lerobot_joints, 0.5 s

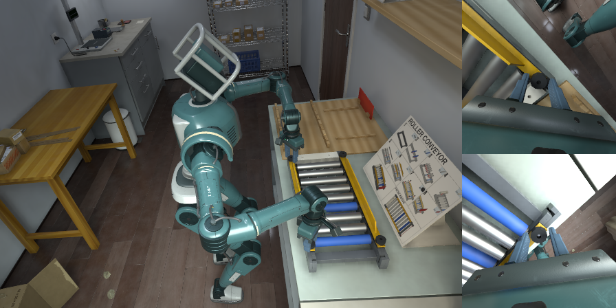R joints 49 84 -52 110 -94 89 60, 373 -427 89, -1 1 -100, -57 -82 0, 40. L joints 88 22 -94 110 -93 87 -60, 373 29 89, 0 1 -100, -53 85 1, 40. Torso joints 354. Base. Camera 224 -1063 972, -8 79 -61, 99 2 -12
{"right_j1.pos": 48.9, "right_j2.pos": 84.0, "right_j3.pos": -51.9, "right_j4.pos": 110.0, "right_j5.pos": -94.1, "right_j6.pos": 89.0, "right_j7.pos": 59.6, "right_grip.pos": 36, "left_j1.pos": 88.0, "left_j2.pos": 22.0, "left_j3.pos": -93.8, "left_j4.pos": 110.1, "left_j5.pos": -93.0, "left_j6.pos": 86.8, "left_j7.pos": -60.0, "left_grip.pos": 36, "t1.pos": 353.5, "forward.pos": 0.0, "left.pos": 0.0, "turn_left.pos": 0.0}

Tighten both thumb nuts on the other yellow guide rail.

{"right_j1.pos": 47.8, "right_j2.pos": 84.2, "right_j3.pos": -50.9, "right_j4.pos": 110.3, "right_j5.pos": -94.3, "right_j6.pos": 88.4, "right_j7.pos": -5.0, "right_grip.pos": 36, "left_j1.pos": 86.4, "left_j2.pos": 22.1, "left_j3.pos": -92.1, "left_j4.pos": 110.1, "left_j5.pos": -94.0, "left_j6.pos": 88.2, "left_j7.pos": 4.5, "left_grip.pos": 36, "t1.pos": 353.5, "forward.pos": 0.0, "left.pos": 0.0, "turn_left.pos": 0.0}
